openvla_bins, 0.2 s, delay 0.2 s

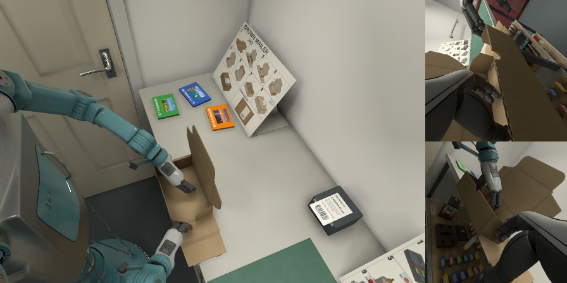R -114 316 883, 9 34 93, 42 -86 28, 74, tips 15 2 125, 21 91 125, 4 90 125. L -103 148 1022, 34 36 87, -64 -60 49, 57, tips 15 -11 124, 21 -83 125, 4 -83 125. Base. Camera 1781, 2 -61 -79

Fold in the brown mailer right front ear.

124 113 133 121 111 146 199 128 128 128 128 128 128 128 128 128 128 128 128 128 128 128 184 128 128 128 128 127 128 128 128 128 128 128 128
